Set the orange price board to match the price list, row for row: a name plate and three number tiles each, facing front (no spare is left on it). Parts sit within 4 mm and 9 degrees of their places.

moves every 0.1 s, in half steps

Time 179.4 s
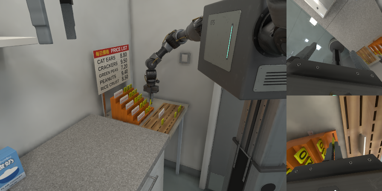C522 R511638552500600499589500454005e552521554 L456505341500600500497500600110e515434316

R500550503
R501532499
R501514499
hold
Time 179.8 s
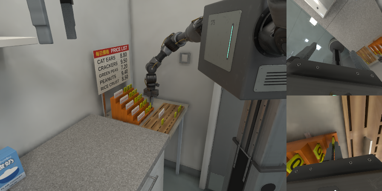C522 R511644552500600500589500454005e550526552 L456505341500600500497500600110e515434316

hold
hold
R500506497
R500512497
R501516499
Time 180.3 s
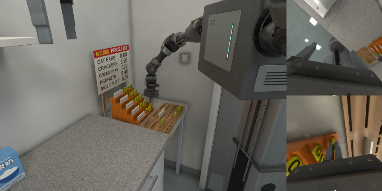C522 R511646552500600500589500454005e549527552 L456505341500600500497500600110e515435316

R500516500
R500516500
R500516497e489508494
R500510497
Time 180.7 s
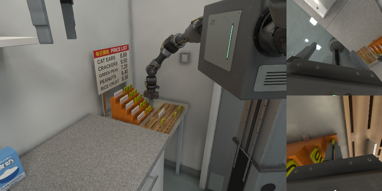C522 R511649552499600500589501454005e548529551 L456505341500600500497500600110e515434316

hold
hold
hold
R500502497499500499519
hold
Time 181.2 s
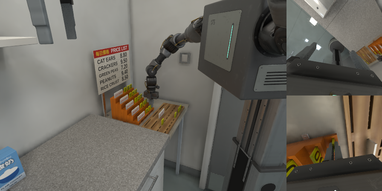C522 R511649552500600500589500454005e548529551 L456505341500600500497500600110e515434316

hold
R500500500
R500496500
R500482500
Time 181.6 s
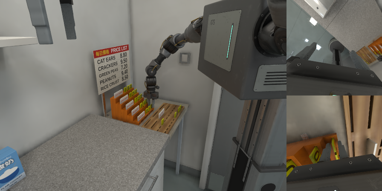C522 R511649551500600500589500454024e547529551 L456505341500600500497500600110e515434316

R503464500
R509438495
R520418487
R542416472
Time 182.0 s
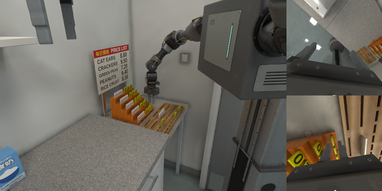C522 R512640551500600500589500454024e553521554 L456505341500600500497500600110e515434316

R563426459
R576442450500500500500
R577454448
R569468453
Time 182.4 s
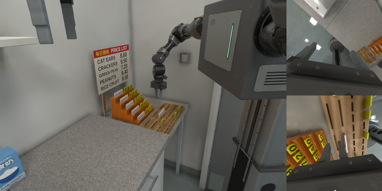C522 R526625541499600500589501454024e565510558 L456505340500600500497500600110e515434316

R555478463
R538488473
R525494483
R512496492
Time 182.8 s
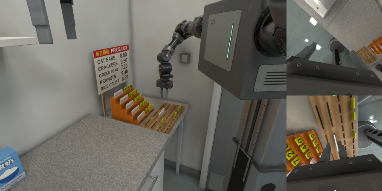C522 R535622534500600500589500454024e569506559 L456505341500600500497500600110e515434316

hold
hold
hold
hold
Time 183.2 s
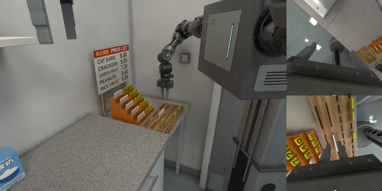C522 R535621534500600500589500454024e569506559 L456505341500600500497500600110e515434316

hold
hold
hold
hold
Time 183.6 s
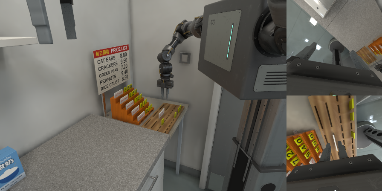C522 R535621534500600500589500454024e569506559 L456505341500600500497500600110e515434316

done
